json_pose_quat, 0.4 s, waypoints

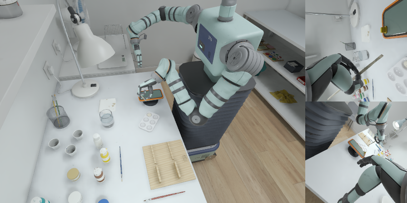R 416 -248 125, 0 0 -100, -1 100 0, 81, tips 13 -16 101, 18 94 102, 3 95 103. L 449 127 147, 23 66 -71, -94 34 1, 0, tips 15 -30 91, 16 -44 92, 5 -38 54. Base. Camera 547 694 756, -17 -66 -73, -98 21 4
{"right": {"position": [0.416, -0.248, 0.125], "rotation": [0.000, -0.003, 1.000, 0.002], "gripper": 0.081, "thumb": [0.013, -0.016, 0.101], "index": [0.018, 0.094, 0.102], "middle": [0.003, 0.095, 0.103]}, "left": {"position": [0.449, 0.127, 0.147], "rotation": [0.307, -0.529, 0.760, 0.220], "gripper": 0.000, "thumb": [0.015, -0.030, 0.091], "index": [0.016, -0.044, 0.092], "middle": [0.005, -0.038, 0.054]}, "base": [0.000, 0.000, 0.000]}

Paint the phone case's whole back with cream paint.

{"right": {"position": [0.416, -0.247, 0.126], "rotation": [0.002, -0.003, 1.000, 0.003], "index": [0.018, 0.095, 0.102]}, "left": {"position": [0.464, 0.084, 0.157], "rotation": [0.324, -0.337, 0.873, 0.140], "gripper": 0.001, "thumb": [0.015, -0.033, 0.089], "index": [0.017, -0.040, 0.088]}}
